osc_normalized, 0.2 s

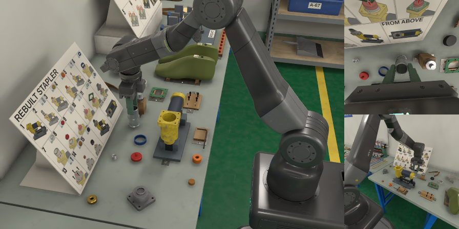R 598 -167 878, 0 0 -100, -1 -100 0, 34. Base. Camera 261 821 1673, 15 -77 -62, -98 -20 1

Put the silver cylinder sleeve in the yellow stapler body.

[-0.007, 0.003, 0.144, 0.000, 0.000, 0.000, 0.49, 0.000, 0.000, 0.000]
